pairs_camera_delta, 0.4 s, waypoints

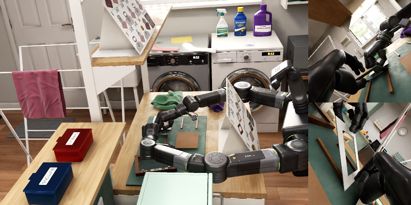R 26 152 1885, -44 82 37, -82 -20 -53, 0, tips 22 44 81, 17 47 124, 6 43 75, -10 40 66, -23 39 60. L 5 155 1749, 8 28 96, -2 96 -27, 14, tips 15 -34 124, 23 -62 125, 6 -63 125, -10 -40 66, -21 -39 59. Base. Camera 975, -9 -90 -43

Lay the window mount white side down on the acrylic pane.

R: position x=+0 y=+2 z=+0 rotation rx=+0.1 ry=+0.0 rz=-0.2 thumb thumb_x=+0 thumb_y=+0 thumb_z=+0 index index_x=+0 index_y=+1 index_z=+0 middle middle_x=+0 middle_y=+0 middle_z=+0 ring ring_x=+0 ring_y=+0 ring_z=+1 little little_x=+0 little_y=+0 little_z=+0 | L: position x=+0 y=+0 z=+3 rotation rx=+0.0 ry=-0.1 rz=+0.0 grip=-9 thumb thumb_x=+0 thumb_y=-4 thumb_z=+0 index index_x=+0 index_y=+6 index_z=+0 middle middle_x=+0 middle_y=+4 middle_z=+0 ring ring_x=+1 ring_y=+0 ring_z=+1 little little_x=+0 little_y=+0 little_z=+1 | base forward=+0 left=+0 turn_left=+0.0
